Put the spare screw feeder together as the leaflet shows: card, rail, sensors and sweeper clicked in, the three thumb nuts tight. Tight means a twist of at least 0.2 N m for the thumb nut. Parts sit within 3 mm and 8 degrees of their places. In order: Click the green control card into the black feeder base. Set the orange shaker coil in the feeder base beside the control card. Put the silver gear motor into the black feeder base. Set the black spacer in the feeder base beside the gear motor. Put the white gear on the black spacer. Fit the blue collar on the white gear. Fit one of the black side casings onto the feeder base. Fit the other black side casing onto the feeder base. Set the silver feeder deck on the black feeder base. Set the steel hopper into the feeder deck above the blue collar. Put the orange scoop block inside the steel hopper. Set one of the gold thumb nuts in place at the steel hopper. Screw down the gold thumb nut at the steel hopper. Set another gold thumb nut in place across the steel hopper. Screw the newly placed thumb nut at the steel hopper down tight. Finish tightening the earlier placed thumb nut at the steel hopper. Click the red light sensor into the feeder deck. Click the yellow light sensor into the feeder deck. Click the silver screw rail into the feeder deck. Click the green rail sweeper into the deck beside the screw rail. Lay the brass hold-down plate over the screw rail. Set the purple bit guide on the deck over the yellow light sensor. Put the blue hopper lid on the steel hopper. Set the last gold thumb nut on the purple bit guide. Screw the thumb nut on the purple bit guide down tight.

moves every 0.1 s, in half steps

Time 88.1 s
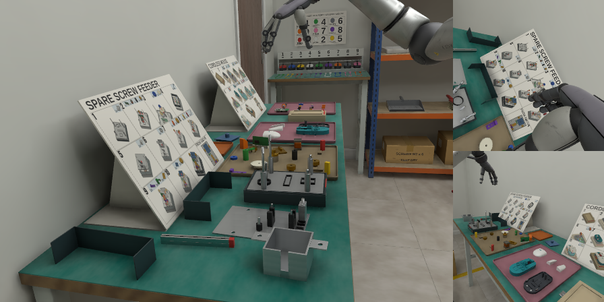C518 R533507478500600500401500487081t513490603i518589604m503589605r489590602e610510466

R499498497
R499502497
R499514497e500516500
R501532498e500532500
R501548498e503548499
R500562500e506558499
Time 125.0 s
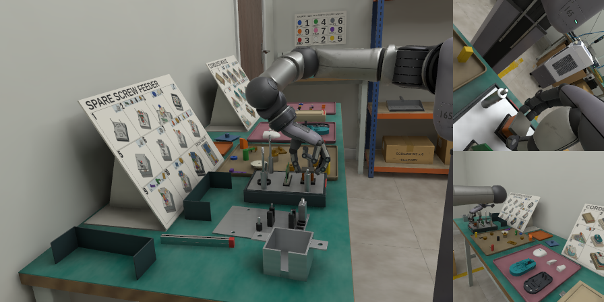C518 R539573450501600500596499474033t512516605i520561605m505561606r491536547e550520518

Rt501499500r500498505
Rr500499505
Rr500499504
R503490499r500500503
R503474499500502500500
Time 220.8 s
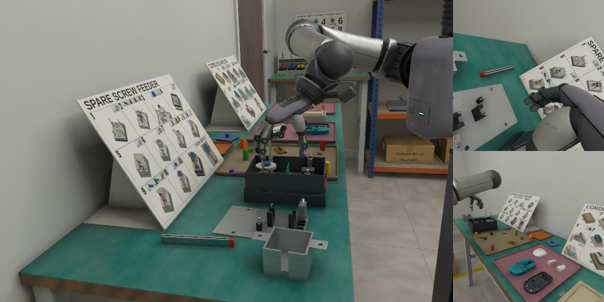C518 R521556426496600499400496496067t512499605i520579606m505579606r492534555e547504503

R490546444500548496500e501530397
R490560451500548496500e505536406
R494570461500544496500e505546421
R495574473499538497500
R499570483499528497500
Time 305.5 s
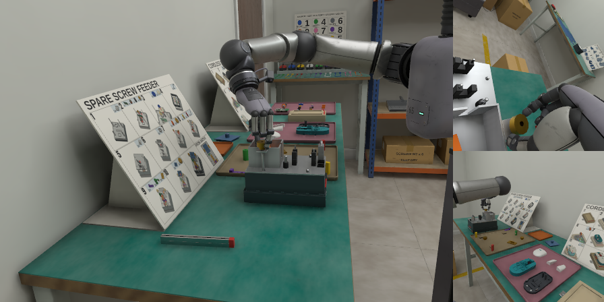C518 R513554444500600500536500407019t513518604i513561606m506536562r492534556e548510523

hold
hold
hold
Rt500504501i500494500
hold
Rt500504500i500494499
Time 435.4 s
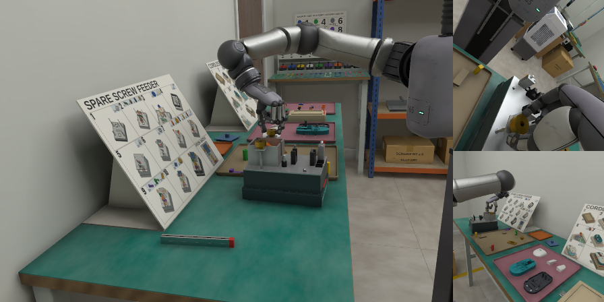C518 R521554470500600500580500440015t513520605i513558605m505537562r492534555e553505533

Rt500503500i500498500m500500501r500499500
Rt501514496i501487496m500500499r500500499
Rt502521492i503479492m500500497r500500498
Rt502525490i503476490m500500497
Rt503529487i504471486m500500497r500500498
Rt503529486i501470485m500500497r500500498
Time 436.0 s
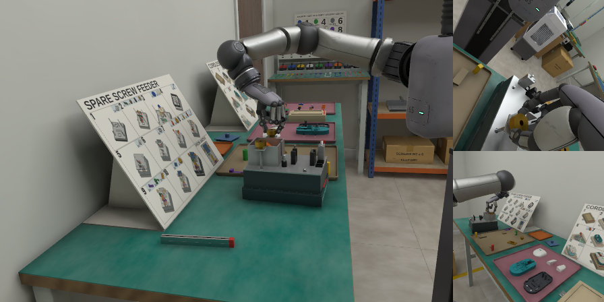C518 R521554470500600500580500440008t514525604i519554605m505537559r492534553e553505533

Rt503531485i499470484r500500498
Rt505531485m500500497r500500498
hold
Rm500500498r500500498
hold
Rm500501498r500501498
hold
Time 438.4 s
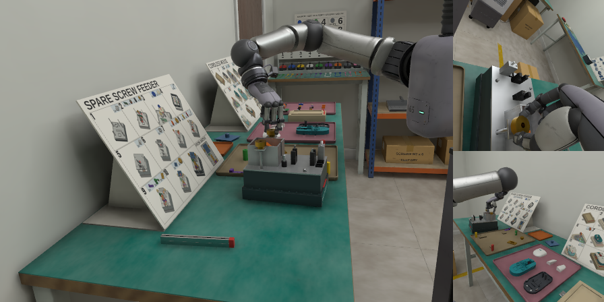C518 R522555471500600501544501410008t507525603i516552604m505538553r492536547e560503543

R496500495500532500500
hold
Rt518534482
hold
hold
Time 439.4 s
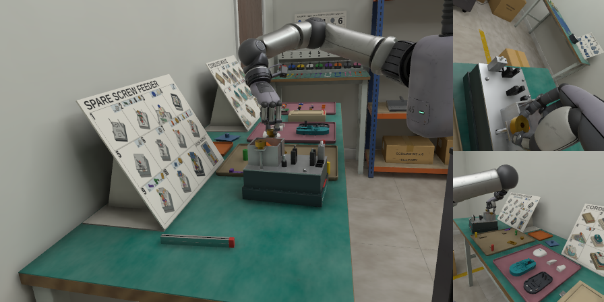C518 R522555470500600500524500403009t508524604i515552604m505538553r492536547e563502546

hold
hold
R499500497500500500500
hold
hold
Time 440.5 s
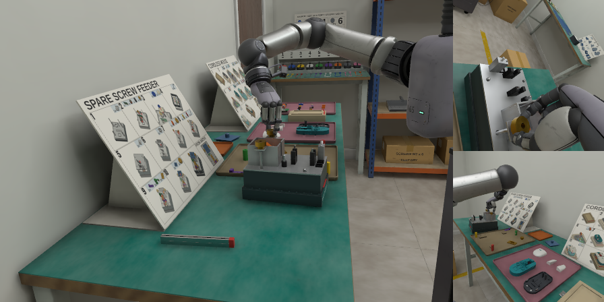C518 R522555470500600500525500403009t508524604i514553604m505538553r492536547e563502546

Rt510517495i501487496
Rt500499500i501500500
Rt500498500i500501500
Rt501497500i500503500
Rt501497500i499503500
Rt503493500i499507500m500499503r500499502
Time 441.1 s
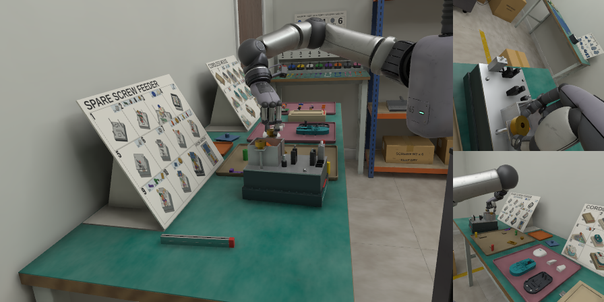C518 R522555470500600500524500403014t507520604i514556605m505538553r492536547e563502546

R501498498t504495500i499508500m500499506r500499504
Rt504497501i499505501m500499506r500498505
Rt503500501i499500501m500500505r500499505
Rm500500504r500499504
Rt501501500
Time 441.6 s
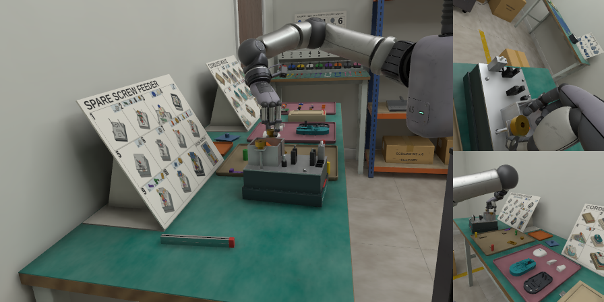C518 R522555470500600500524500403021t512516605i513562606m505536560r492534554e563502546

hold
Rr500500501
Rm500500501
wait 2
R498486496500502500500
R495472492500498500500
R491462478500486500500
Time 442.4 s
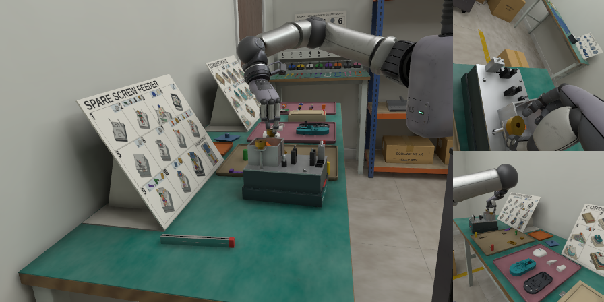C518 R521552470500600500524500403020t512517604i513561606m505536562r492534555e563501545

R487460461500474500500
R482468446500462500500
R479478440500456500500
R478488434500454500500
R479494432500454500500
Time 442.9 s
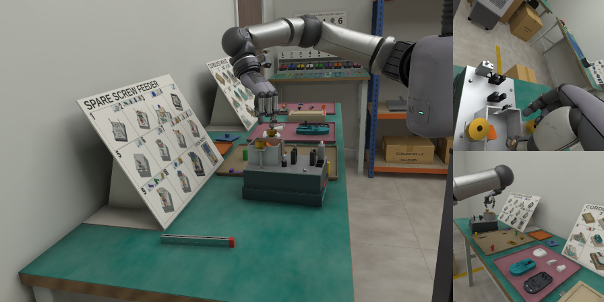C518 R517547461500600500547500411020t512517604i513561606m505536562r492534555e555500532

R479500432499456502500
R480504433499458502500
R484514443500466500500
R489520458500476500500
R494518475
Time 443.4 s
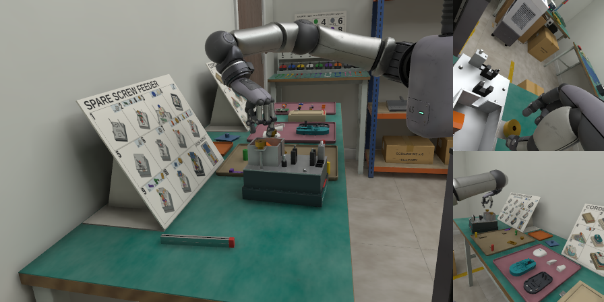C518 R513549449500600500568500427020t512517604i513561606m505536562r492534555e548503514

R499510487
hold
hold
hold
hold
R502502501500492500500
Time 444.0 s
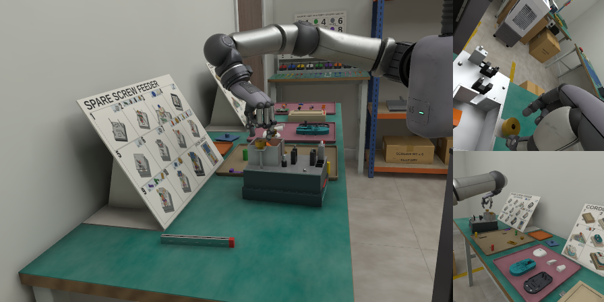C518 R513550447500600500570500429020t512517604i513561606m505536562r492534555e547504512

R502506501500482500500
R502510501500472500500
R501512498500468500500
R501514498500474500500
R501512498501484503500
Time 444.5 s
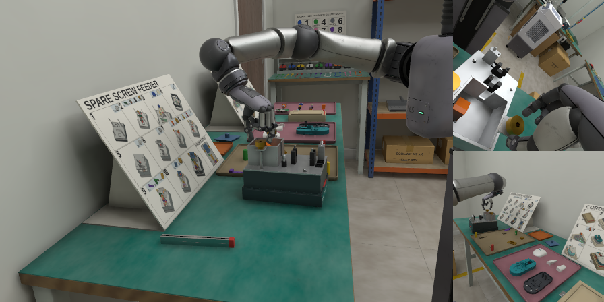C518 R513552447500600500581500441020t512517604i513561606m505536562r492534555e546506508

R503512499
R502510501
hold
R503502499500500500500
hold
hold
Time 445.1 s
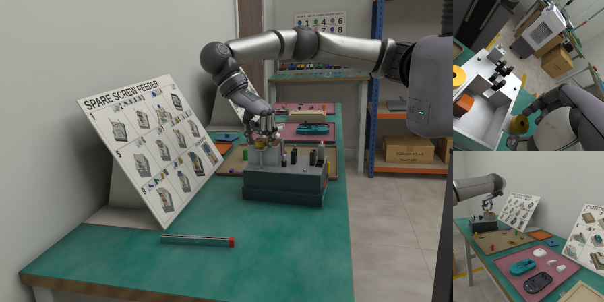C518 R513554448499600500583501444020t512517604i513561606m505536562r492534555e546507507

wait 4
R503498499
hold
hold
Rt500504500i500494499
Rt500505500
Ri500494500
Rt500504500i500496500
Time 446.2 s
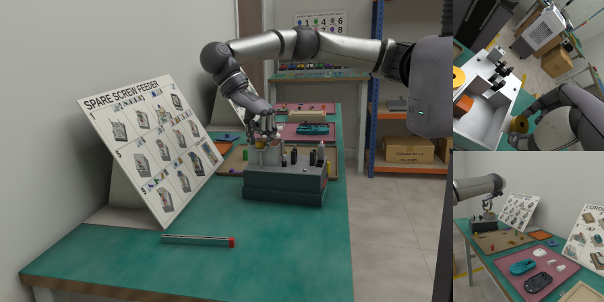C518 R513554448499600500583500444013t512521604i513557606m505536562r492534555e546507508

Rt500504500i500501500
Ri501496499
Rt501510498i502489497m500500498r500500498
Rt502516495i503482494m500500497
R503498499500506500500t502517494i502481493r500500497
R503498499500538500500t502518494i502481494m500500497
R501498498500576500500i502482494m500500497r500500498e514486575
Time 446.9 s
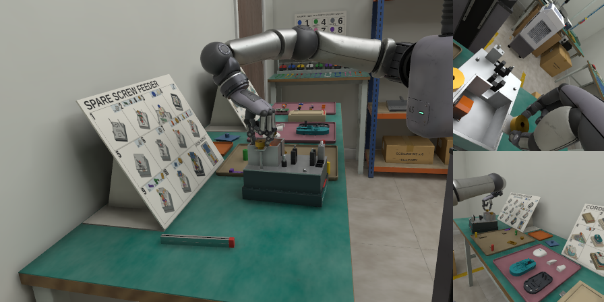C518 R513554448499600500580501439010t512523604i513555605m505536559r492534553e546507509

R501498498500606500500r500500498
R500498500500618500500m500500497r500500498
R498498499498624499500
R498498499497626501500t504517495m500500497r500500498
R498498499497626501500
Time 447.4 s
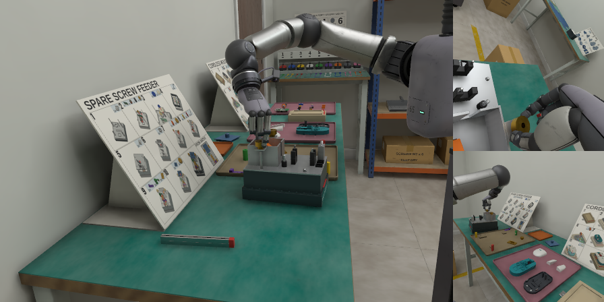C518 R513554448500600502514502401010t511524604i513554605m505537555r492534550e553498526

R499498497497626501500
R499498497497626501500m500501499r500501498
R501500498499626502500
R499498502499626502500t504513497i501489497m500501499
R496498507499620502500t506511497i501492497r500501499
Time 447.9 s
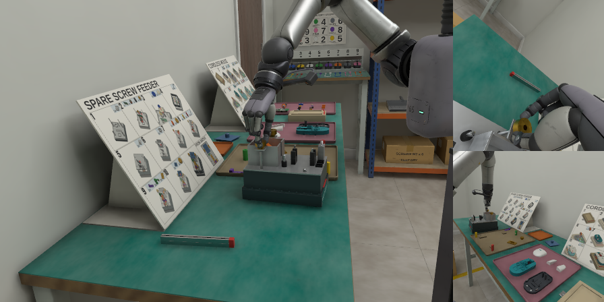C518 R514555446501600501434502425009t509524604i513553605m505537553r492535548e569470511

R495496508499590502500t507512497i501490497
Rt507514496i501487496r500501500
Rt507515496i502484495
Rt506517495i502482494
hold
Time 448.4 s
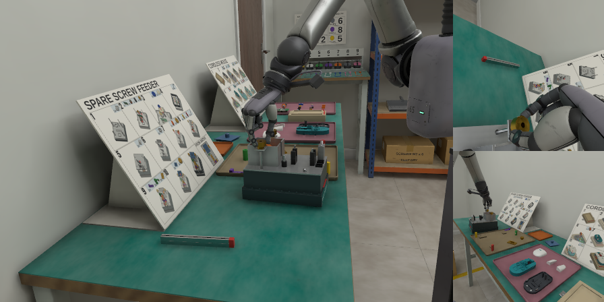C518 R513554447500600499410500456010t513524604i514554605m505538553r492536547e581463491

R501498503t504517494
R502498501500500500500
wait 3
Rt502511497i501489497
Rt500502500i500498500
Rt500499500i500501500
Rt500498500i500502500
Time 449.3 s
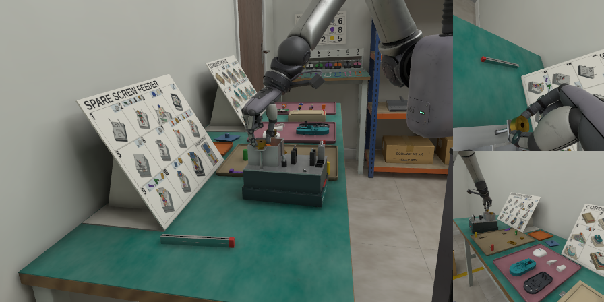C518 R513554447500600499410500457012t512523604i512556606m506538553r492536547e582463490

Rt500497500i500503500
Rt500495500i500504500m500500501r500500501
Rt500496500i500504500m500499505r500499504
Rm500500505r500499504
R501500498m500500505r500499505
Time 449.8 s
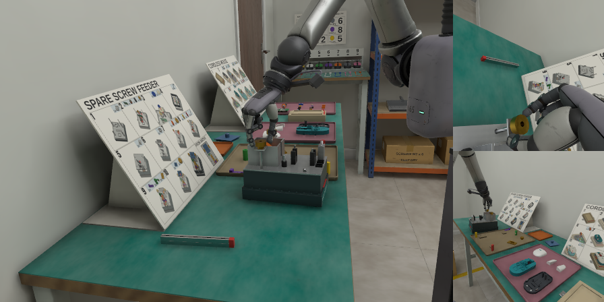C518 R513554447500600499410500456019t512518604i512561606m506537557r492535550e581463491

Rm500500505r500499504
R500500500500498500500r500499504
R499500502502492501500m500500502
R500500504502476501500m500500501
R501500503502442501500m500500501
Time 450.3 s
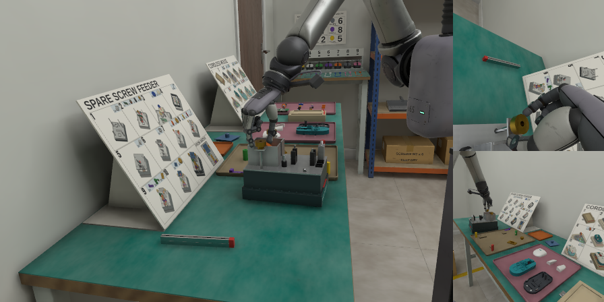C518 R513554448500600500412500452019t512518604i512562606m506537561r492534555e580463493

R500500500500410500500
R497498501500390500500
R494498506499382502500
R494496510498380503500
R495496508498378503500
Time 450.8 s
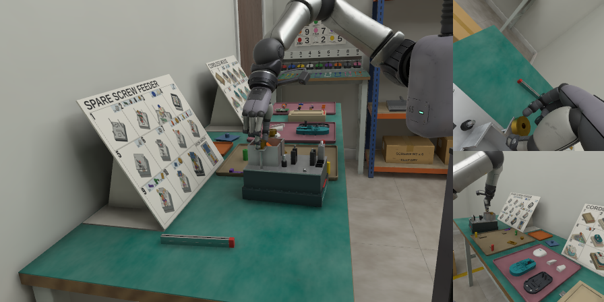C518 R513555447500600501457501410019t512518604i513562606m506537562r492534555e560485526

R497496505497376501500
R499498502498376499500
R503498499498374499500
R504498498498374499500
R504498498498374499500
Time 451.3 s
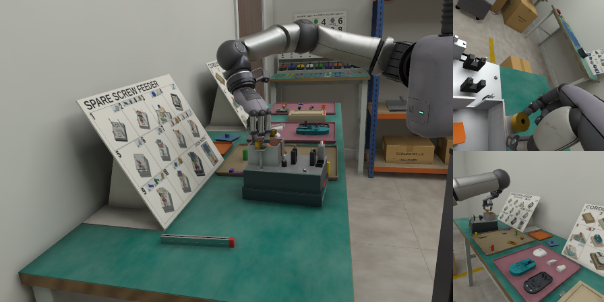C518 R512554448499600501548501412019t512518604i512562606m506537562r492534555e549504521

R504498498498388499500
R504498498498418499500
R504498498500452500500
hold
hold
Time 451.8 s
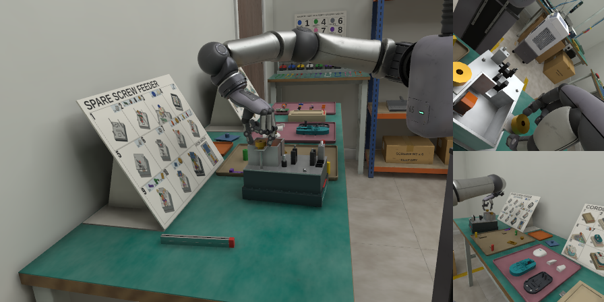C518 R512554448500600499586500449019t512518604i512562606m506537562r492534555e546508506

hold
R503500499500498500500
hold
hold
hold
R502498497503502499500
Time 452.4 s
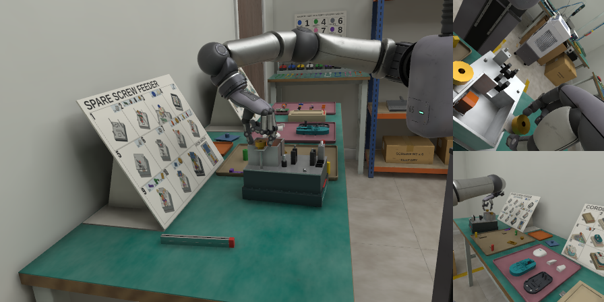C518 R513554448500600499587500451019t512518604i512562606m506537562r492534555e546508506

R504498493
hold
R503498495
hold
hold
Rt500504500i500495500
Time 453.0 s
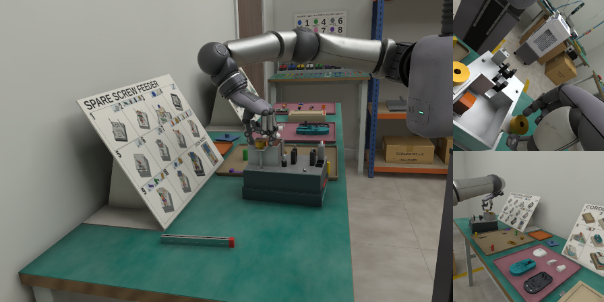C518 R513554448500600500587500450019t512518604i512562606m506537562r492534555e546508505

Ri501494499
Rt501516496i502483495m500500498r500500498
Rt500503500i500495499m499500500r499500500
Rt502514496i502485496m500500499r500500499
Rt503526490i504474489m500500497r500500498
Rt505532485i506468484m500500497
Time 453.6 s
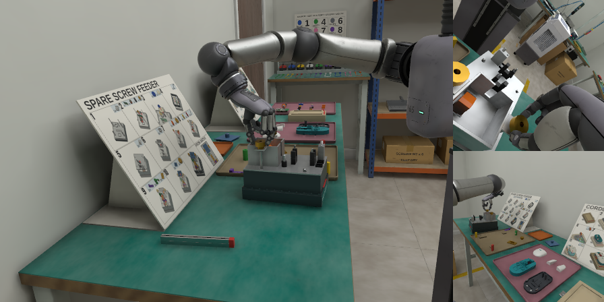C518 R513554447500600500587500450009t512524604i514554605m505537559r492534553e546508505

Rm500500497r500500498
Rt504526490i503474488m500500497r500500498
Rt505526490r500500498
Rt506529487i505471486m500500497r500500498
Rt505523491i503477490r500500498
Rt504515496i501485495m500500498r500500498
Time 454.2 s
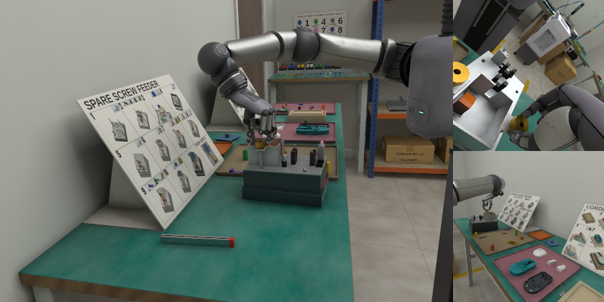C518 R513554448500600500587500450009t511524604i513554605m505537555r492534550e546508505

Rt504518494i503482494m500500498r500501498
Rt505522492i504478491m500501498r500501498
Rt505527489i505473488
Rt505530487i505470485r500501499
Rt506532485i506468483
Rr500501499
hold
Rt507533484i506469483
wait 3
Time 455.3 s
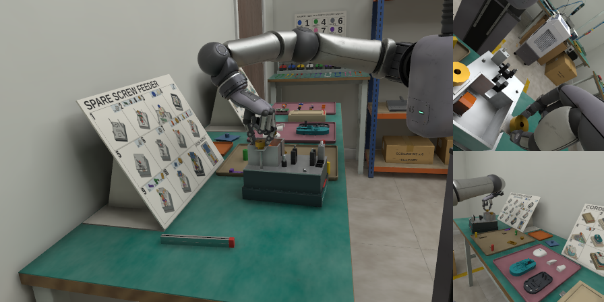C518 R513554448500600500587500450009t511524604i514554605m505538552r492536547e546508505

R501500498502518501500
R501500498502534501500
R502500501500546500500e504496550
R502500501500548500500
R501500498500536500500
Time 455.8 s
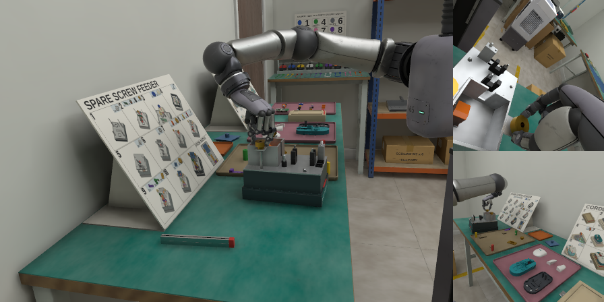C518 R513554448500600501575500433009t509524604i514554605m505538552r492536547e546507511

R501500498
Rt511532484
hold
R501500498500502500500
hold
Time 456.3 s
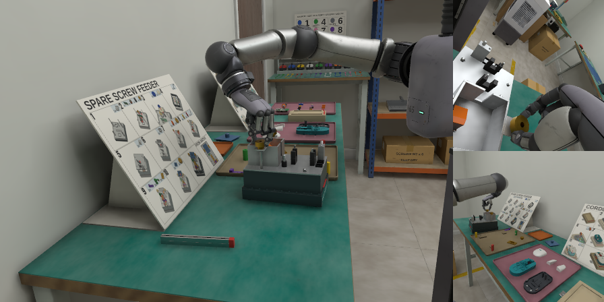C518 R513554448500600501569500427009t510524604i514554605m505538552r492536547e547507514

hold
R500500500500514500500
R500500500500526500500
R502500501500536500500
R502500501500540500500
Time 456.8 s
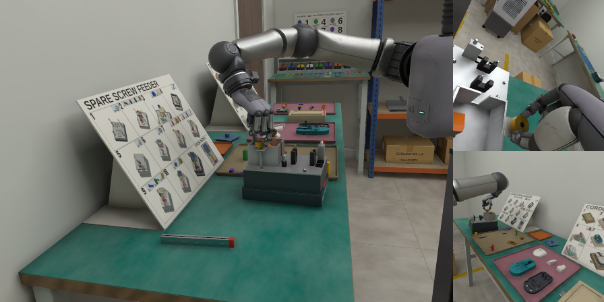C518 R513554448500600500558500419009t510524604i514554605m505538552r492536547e548506517

R502500501500542500500t511533484
R503500499500540500500
R503500499500530500500
hold
hold
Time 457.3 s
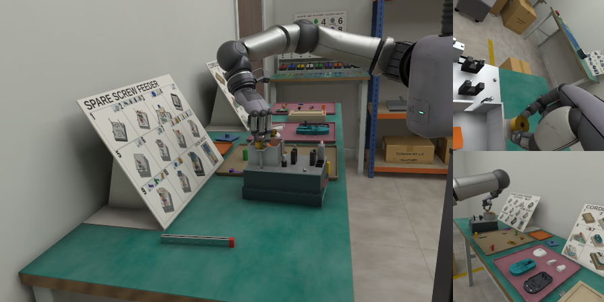C518 R513554448501600500540500408009t510524604i514554605m505538552r492536547e550503522

hold
hold
R502500501500514500500
R502500501500528500500t513533484i506469484
R502500501502538501500
R502500501502542501500
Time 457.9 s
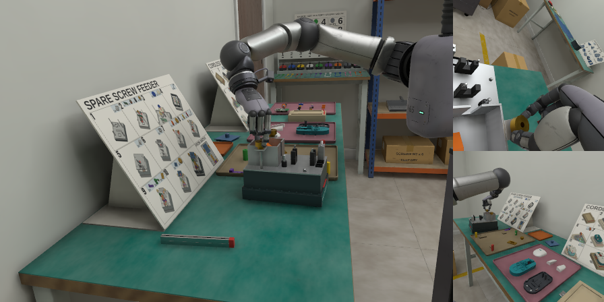C518 R513554448501600500529500404009t511524604i513554605m505538552r492536547e551502524

R502500501500542500500
R502500501500540500500
R497500501500530500500t502528486i507470484e511488516
R495500504t494513494i505474485
Rt493506498i504482489
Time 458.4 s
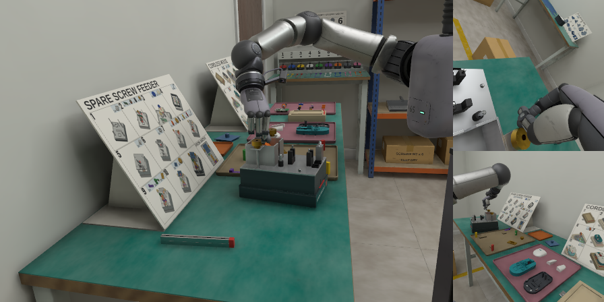C518 R514555447501600500507500400000t524549594i515539600m505538552r492536547e554498528

R501498503500500500500
hold
Ri504482488
R499500502
hold
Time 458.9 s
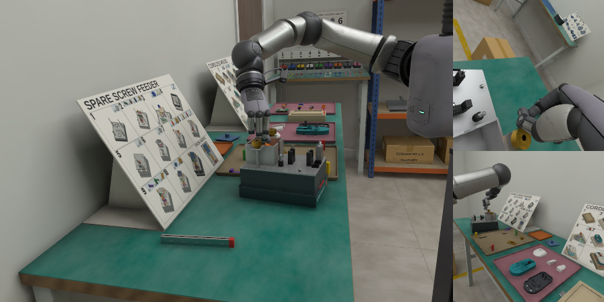C518 R514555447501600500507500400000t523549595i515537600m505538552r492536547e553498528

hold
Ri504484489
Rt489478509i498509505m500499510r500498509
Ri498509506
Ri498508505
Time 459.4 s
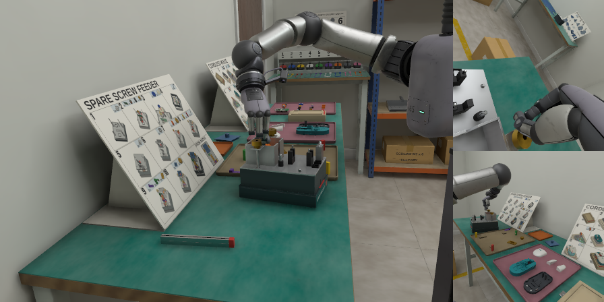C518 R514555447501600500506500400000t521538600i514542604m505536561r492534554e553498528

Ri499503503
Ri500502500
Rt494492502i500501500
Rt495500499i502487495m500500499r500500499
Rt497513494i505475488m500500497r500500497
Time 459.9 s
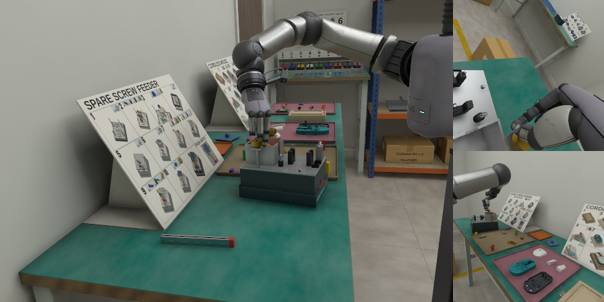C518 R514555447502600500507500400000t518534602i514541604m505537562r492534555e553498528

Rt499524486i508466478
Rm500500497
R502496501t493494503i499503501m500500503r500500502
R506492502t493493504i499507502m500500503
R506486502t492486503i498521502
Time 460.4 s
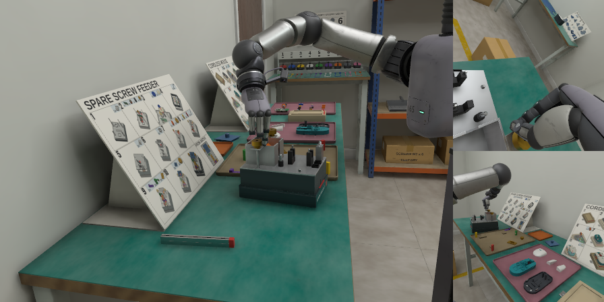C518 R514554447501600500506500400000t518532604i514543605m505537562r492534555e554498528

R504480500t493483501i498522501
R500478500500488500500t494482500i499516500
R496480502500474500500t495486499
R494486501500460500500t499496500
R492492502499452502500t501502500
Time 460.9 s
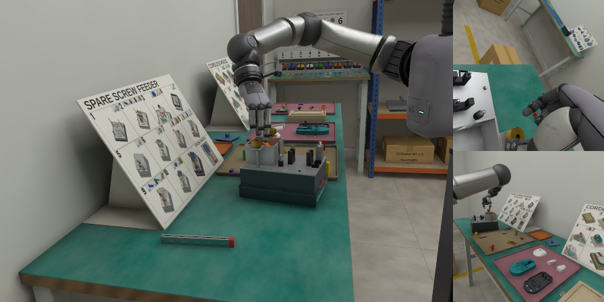C518 R514551448501600501517500402024t511513604i513562606m505537562r492534555e553499527

R491494504499450502500
R492496505499448502500
R492498505499448502500
R493498503499448502500
R491498504500448500500
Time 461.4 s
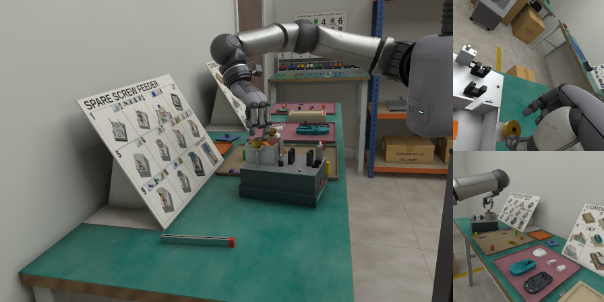C518 R512550449500600500551500414020t512517604i513562606m505537562r492534555e549503520

R490498505500450500500
R492498505500462500500
R496498502
R500498500500490500500
hold
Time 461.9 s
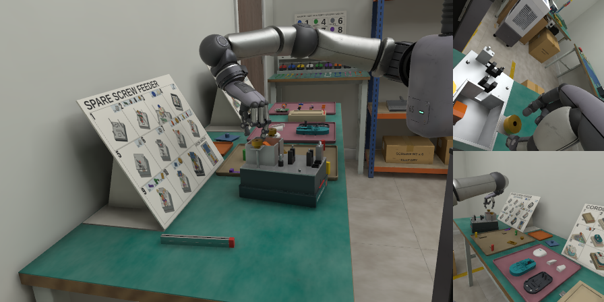C518 R510550450500600499570499429020t512517604i513562606m505537562r492534555e547505513

hold
hold
R504500498
R505504496502502501500
R507508497
R507512497502504501500
